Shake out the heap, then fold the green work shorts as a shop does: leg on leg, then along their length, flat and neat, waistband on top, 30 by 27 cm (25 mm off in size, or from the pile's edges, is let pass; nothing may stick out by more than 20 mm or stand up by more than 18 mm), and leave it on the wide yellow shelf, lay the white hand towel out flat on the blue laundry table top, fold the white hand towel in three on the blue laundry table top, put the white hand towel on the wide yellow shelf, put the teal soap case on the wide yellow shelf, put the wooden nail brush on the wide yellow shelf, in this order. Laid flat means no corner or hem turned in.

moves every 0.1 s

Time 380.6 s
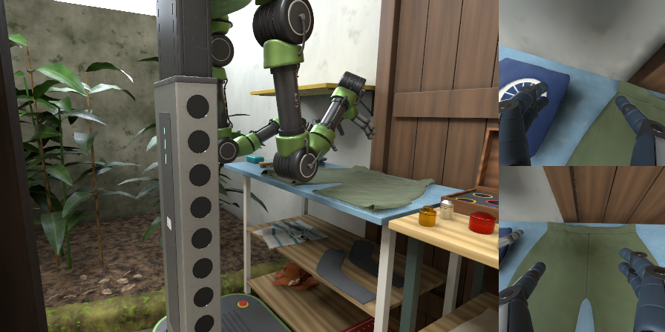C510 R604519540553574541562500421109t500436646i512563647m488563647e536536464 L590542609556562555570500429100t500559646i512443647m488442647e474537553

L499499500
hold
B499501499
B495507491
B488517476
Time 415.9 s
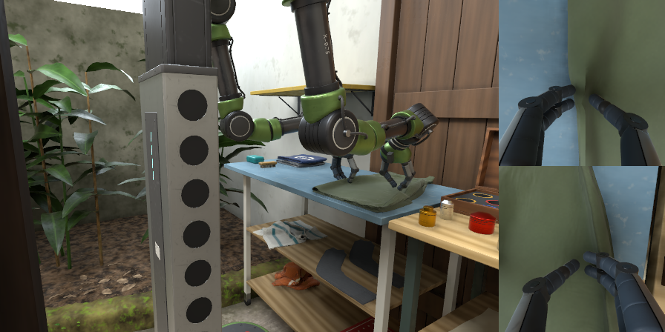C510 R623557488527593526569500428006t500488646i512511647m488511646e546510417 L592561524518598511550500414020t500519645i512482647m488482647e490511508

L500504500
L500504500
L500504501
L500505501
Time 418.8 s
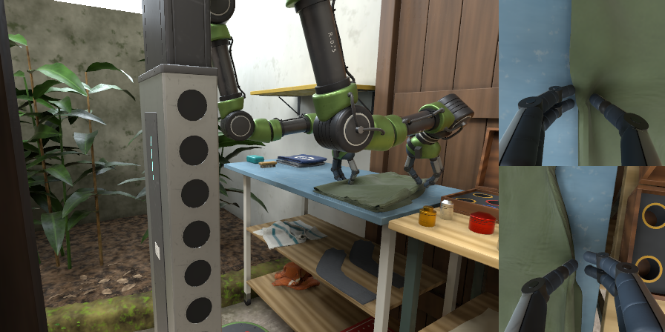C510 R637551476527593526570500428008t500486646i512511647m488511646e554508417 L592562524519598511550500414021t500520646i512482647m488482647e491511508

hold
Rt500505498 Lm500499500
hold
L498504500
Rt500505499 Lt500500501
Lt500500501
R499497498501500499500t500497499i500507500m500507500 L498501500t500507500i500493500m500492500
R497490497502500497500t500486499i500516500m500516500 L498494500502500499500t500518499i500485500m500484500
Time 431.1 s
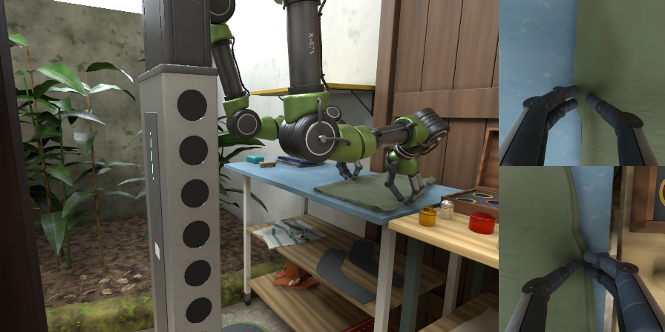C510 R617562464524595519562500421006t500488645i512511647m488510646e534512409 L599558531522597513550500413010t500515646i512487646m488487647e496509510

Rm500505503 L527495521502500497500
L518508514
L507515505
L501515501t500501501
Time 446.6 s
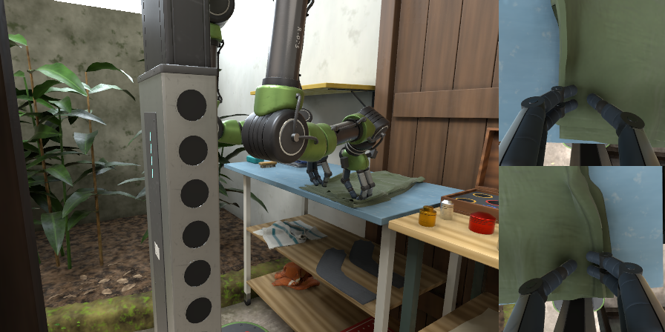C510 R584562470519598510547500412013t500484645i512515647m488514646e515511396 L566562514519598510547500411013t500516646i512485647m488487646e466512500

R486505489500494501500m500510504 L474509486499494500500
R486505490500494501500 L473509485499494501500m500489505
R486505490500494501500m500510504 L474509485499494501500m500488505
R486505490500495501500 L476508486499494501500
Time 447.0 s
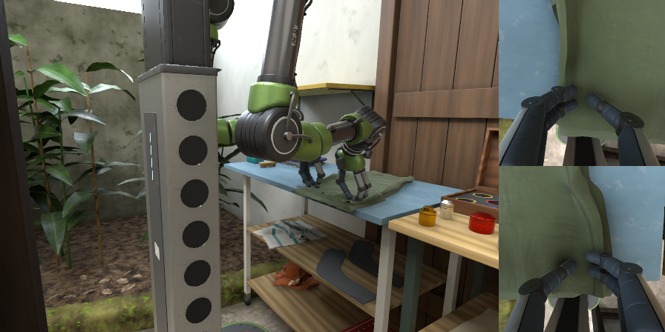C510 R580562467518598511553500415014t500484645i512515647m488515646e512510393 L558562510519598511553500415013t500516646i512485647m488487646e456511498

R488505491500496501500 L479508488t500500499m500487505
R492505494500497501500 L484508492500497501500
R495506496m500510503
Lt500501500m500486505
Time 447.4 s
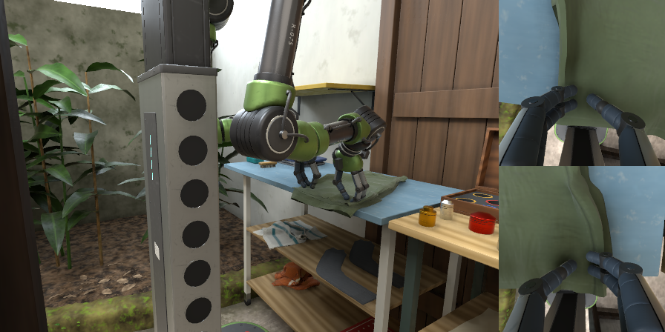C510 R578562466518598512556500417014t500484645i512515647m488515647e510509392 L554562507518598513556500417013t500516645i512485647m488487646e450509497

hold
Rt500499501
Lm500485505
Rm500509504
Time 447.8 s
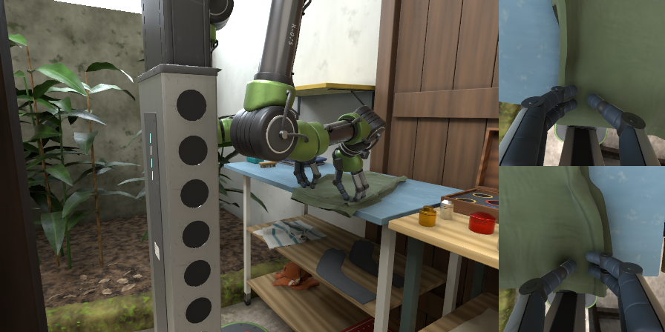C510 R578562466518598512556500417014t500484646i512515647m488515646e510509392 L554562507518598512556500417013t500516645i512485647m488487646e450509497

Lm500485504
Lm500484504
Rt500499500
L496508499
Lm500484505
hold
R498503499t500494500i500505500m500514503 L496506500t500506500i500495500m500478504
R498496499500500500500t500484500i500513500m500525502 L496498500499500500500t500516500i500486500m500468503
R499486500501501498500t500473499i500521500m500536500 L497487502500500499500t500528499i500478500m500456500
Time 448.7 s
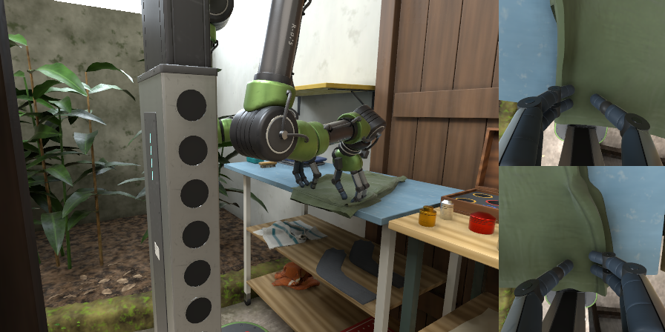C510 R577561465518598512556500417031t500475646i512521647m488525648e509509392 L554561507518598512556500417031t500525645i512478647m488474648e450509497

R502472501503501496500t500473499i500526500m500545496 L499473504501500497500t500537498i500474500m500447495
R505461503505501493500t500475499i500528500m500540493 L502463507503500495500t500529499i500472500m500449488
R510459508507501489500t500476500i500529500m500522497 L505462509505501492500t500524500i500471499m500480496
R517462515509502486500t500482500i500522499m500507500 L509467513506501490500t500513501m500501502
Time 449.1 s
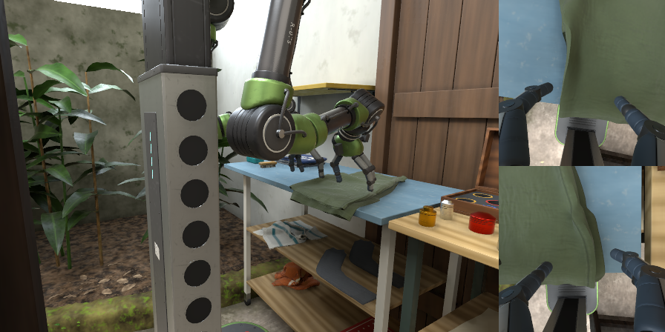C510 R580548467527595517555499417100t500443646i512554648m488567644e508509390 L555550510524596516555499417108t500560645i512445647m488425641e449509497

R524465521510502484500m500498503 L513471517506502490500t500507501i500487499m500512505
R529467525510502485500m500496502 L516473520506502491500m500510504
R532468528509502486500i500502500 L518474521506502491500i500498500
R534469529508502488500 L519474521505502492500m500503501
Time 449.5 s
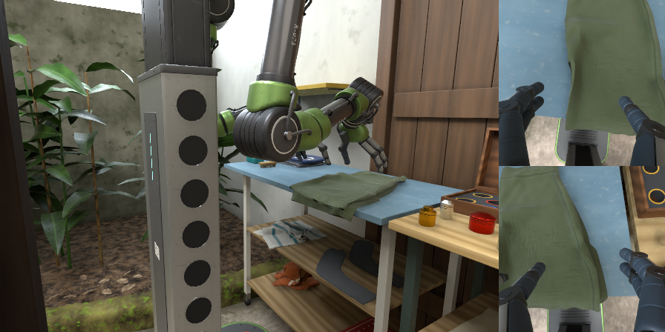C510 R591537476544586527553499415110t500436645i512563646m488564646e511509392 L561540517536591521553499415111t500565646i512437647m488436646e451509496

R534469529507502489500 L520475521505501493500
R533469529507501490500 L519475522504501493500
R533469529506501490500 L519476521504501493500
R534469529506501490500 L519476522504501494500
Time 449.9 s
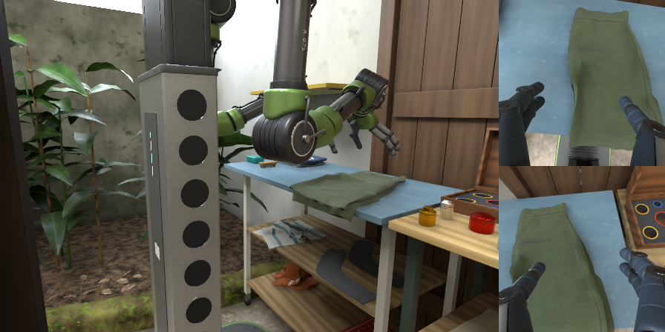C510 R603525487554578532551500414110t500436645i512563647m488564646e520512399 L568531525543587525552499414110t500565646i512437647m488437647e458511496

R534469528506501490500 L519476521504501494500
R533470527506501491500 L518477521504501494500
R527475523505501492500 L515481517503501495500
R520481517504501494500 L511485513503501496500
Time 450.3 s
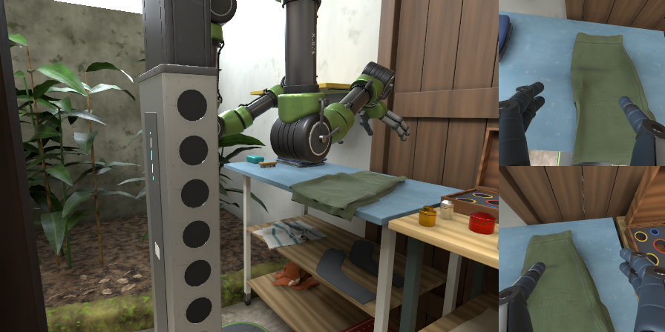C510 R615516496562569536550500414110t500436645i512563647m488564646e530512408 L575524532549582528550499414110t500565646i512437647m488437647e465512499

R510489509
hold
R499498500 L499498500
hold
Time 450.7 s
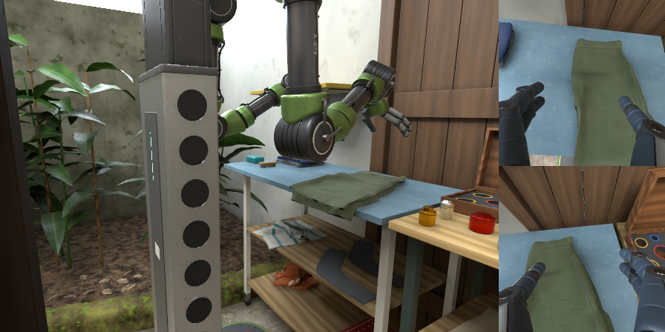C510 R617514498564568537550500413110t500436645i512563647m488564646e532512410 L576522533550581529550500413110t500565646i512437647m488437647e467512499

hold
hold
hold
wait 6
R498502500499500501500t500495500i500505500m500504500 L507502502
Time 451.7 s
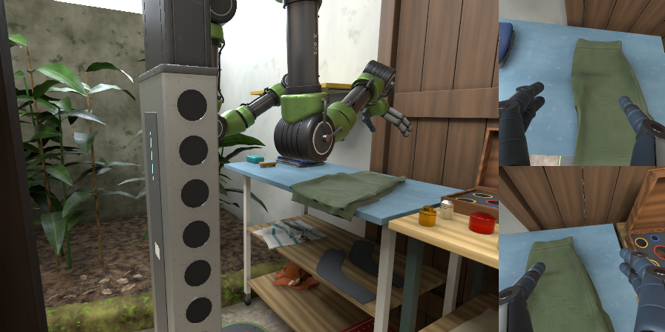C510 R617514498564568537550500413110t500436645i512563647m488564646e532512409 L576522533550581529550500414110t500565646i512437647m488437647e467512499

R496506501498500502500t500489500i500509500m500507501 L515505505
R493510503497500504500i500509500m500507501 L527508509
R491513504497500506500i500507500m500507500 L535511512500500501500
R490515505496500507500t500498500i500503500 L540512514
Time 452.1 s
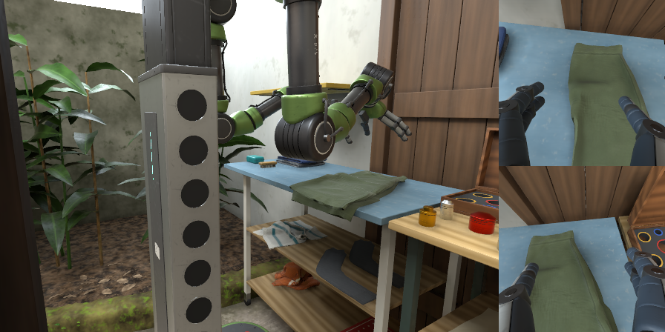C510 R614517499560572535550500413126t500425645i512574646m488573647e532512410 L586525537550582529550500414110t500565646i512437647m488437647e474512503

R489516505496500507500m500502500 L541513514
R489516505496500507500 L541514514
R488516506496500508500 L540514513499500500500
R488517506495500508500 L540514513
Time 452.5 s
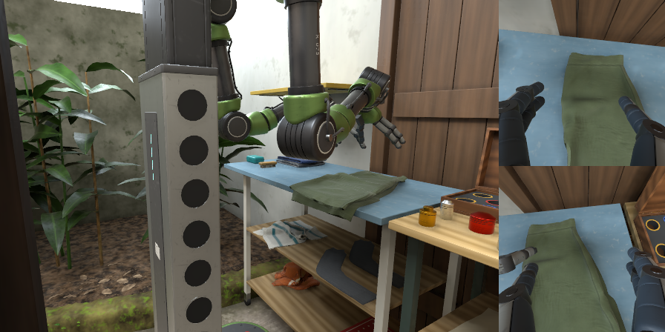C510 R610524501553579531550500413126t500425645i512574646m488574647e533512411 L600530542549582528550500414110t500565646i512437647m488437647e487511508

R488518507495500509500 L540515513
R487520507494500510500 L541517513500500501500
R487521509494500510500 L540518512
R486524510493500512500 L539520511500500501500
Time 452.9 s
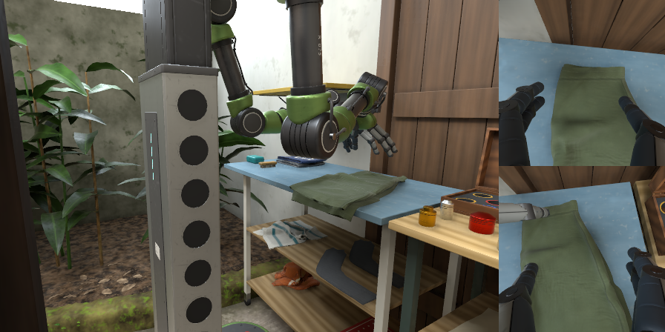C510 R606531504543587524550500413126t500425645i512574646m488574647e536512414 L615537546548583528550500414110t500565646i512437647m488437647e500508513

R485527513493500513500 L537523510500500501500
R484529516492500513500 L536525508500499502500
R482532519492500514500 L534527507500499503500
R482533521491500515500 L532529505500499504500
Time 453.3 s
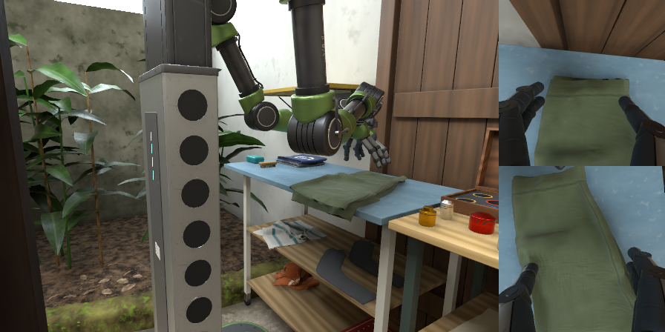C510 R600542510528595515550499413126t500425645i512574646m488574647e540511420 L628546550545585528551502414110t500565646i512437647m488437647e512503517

R483535519491500515500 L528530504500499504500
R487537513492500513500 L519530503500499504500
R491538506494500510500 L510530501
R494533501 L503526500
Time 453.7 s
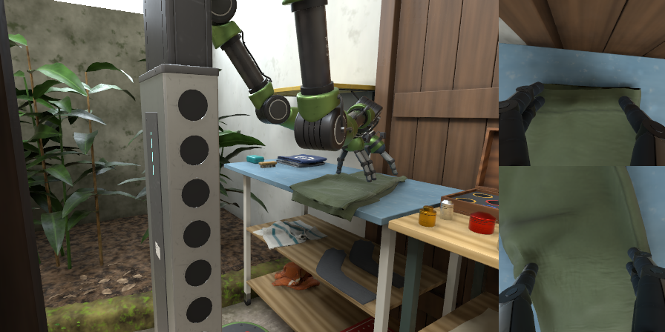C510 R596554514515599507550498413126t500425645i512574646m488574647e544509427 L635556551541586529552504415110t500565646i512437647m488437647e522497520

R496526499 L500520499
R498516498 L499511499500500500500
hold
hold
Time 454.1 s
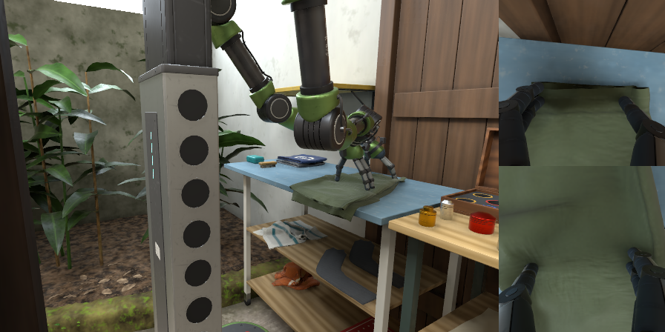C510 R595561514513599506550499413126t500425645i512574646m488574647e544509427 L635561551541587529552504415110t500565646i512437647m488437647e523496520

Lt500499500
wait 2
L499501500
L499502500
hold
L499502500
L500503500
hold
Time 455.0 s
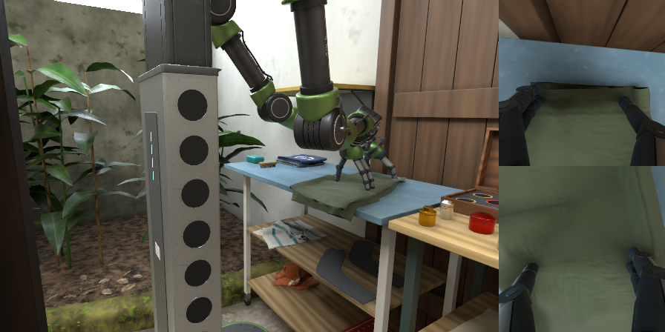C510 R595561514513599506550499413126t500425645i512574646m488574647e544509427 L635562551541587529552504415110t500564646i512437647m488436646e524496521

Lm500502501
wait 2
R497501499 Lm500503501
R493501496
R488501492 L499503501
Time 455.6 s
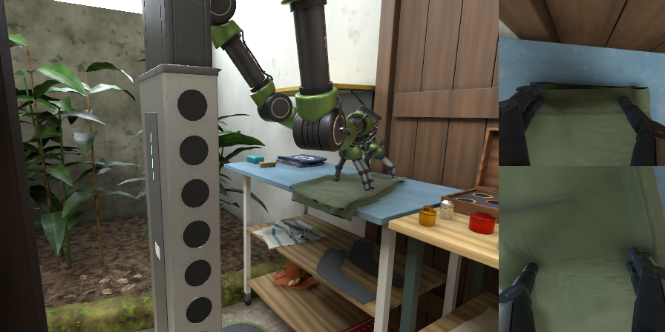C510 R594562513513599506550499413126t500425645i512574646m488574647e544509426 L635562551541587529552504415110t500564646i512437647m488436646e524496521

R485501489
R484500487 Lm500503501
R483500486
R483500486 Lt500499500m500504501
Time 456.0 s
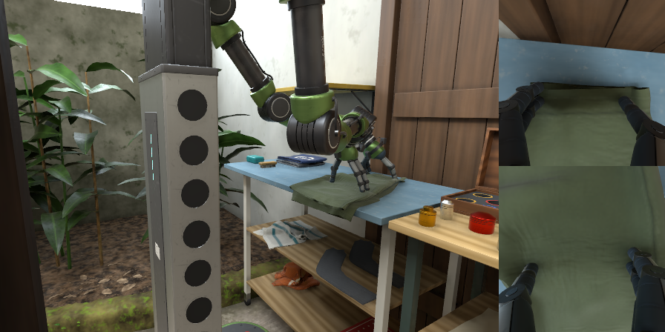C510 R588562509513599506550499413126t500425645i512574646m488574647e539511421 L635562551541587529552504415110t500564645i512437647m488436646e524495521

R483500486 L499503500
R483500486
R483500486
R483500486
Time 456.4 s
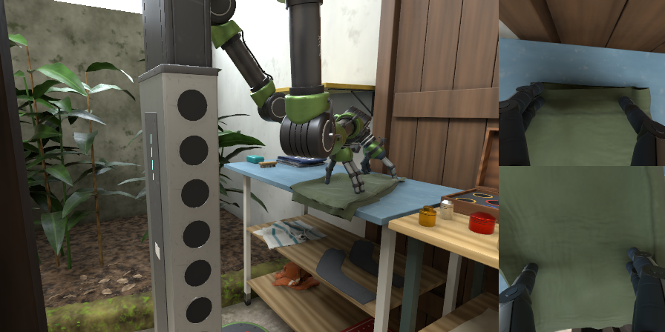C510 R582562504513599506550499413126t500425645i512574646m488574647e535512415 L635562551541587529552504415110t500564645i512437647m488437646e524495521

R483500486 L499504500
R483500486
R483500486 L499503500
R483500487
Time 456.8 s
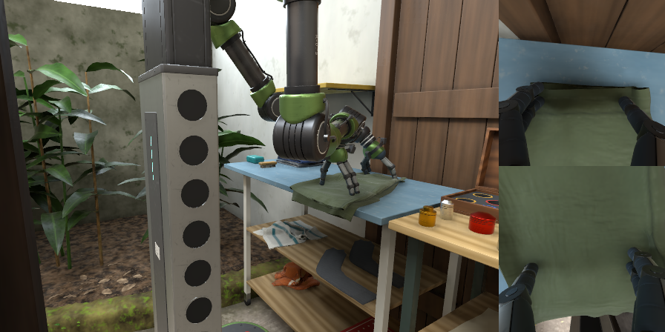C510 R577562500513599506550499413126t500425645i512574646m488574647e531512410 L636562551541586529552504415110t500564645i512437647m488437646e524495521

R483500486
R483499487 L499504500
R483500486
R483500487
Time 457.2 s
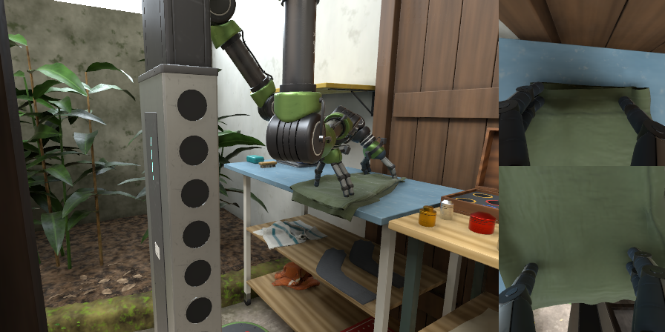C510 R571562495513599506550499413126t500425645i512574646m488574647e527512403 L636562551541587529552504415110t500564645i512437647m488437646e524495521

R484500487
R486500489
R489500491 Lt500499501m500504502
hold
